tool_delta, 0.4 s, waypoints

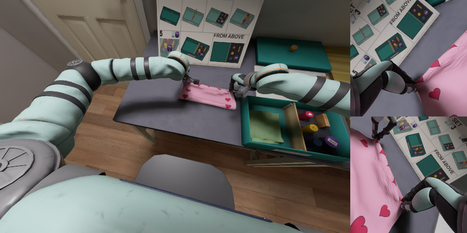R 239 461 334, -1 100 2, -19 -2 98, 0, tips 12 30 105, 17 39 104, 5 41 107. L 27 460 397, 0 100 2, -29 2 -96, 0, tips 12 -30 106, 16 -41 105, 4 -39 106. Base. Head 13 54. Camera 488, -4 91 40, 100 5 0

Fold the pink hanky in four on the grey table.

R499504509500500500500t502517494i500492497m499492496 L498497510500500500500t502480493i500512495m500505497 B500500500
